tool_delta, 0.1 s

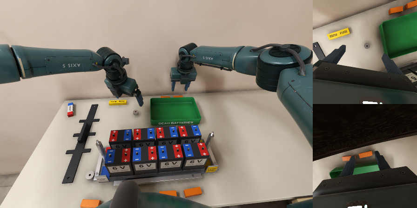R 118 417 583, -3 97 23, 100 2 7, 57. L -116 382 456, 13 96 26, 90 0 -44, 108. Base. Head -10 42. Camera 485, 0 67 74, 100 0 0

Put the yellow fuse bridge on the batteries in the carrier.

R500500500 L516443523511510472500 B500500500
